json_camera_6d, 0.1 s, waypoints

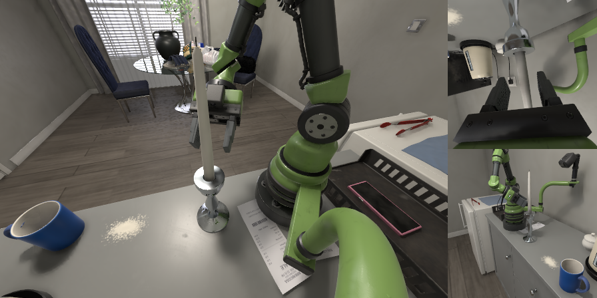R -24 -13 285, -16 95 -26, 98 13 -15, 52. Camera 415, 0 -75 -66
{"arm": {"position": [-0.024, -0.013, 0.285], "rotation": [0.113, 0.280, 0.953, 0.980, 0.128, -0.153], "gripper": 0.052}}

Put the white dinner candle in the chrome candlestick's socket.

{"arm": {"position": [-0.014, -0.065, 0.302], "rotation": [0.116, 0.280, 0.953, 0.980, 0.124, -0.156], "gripper": 0.052}}
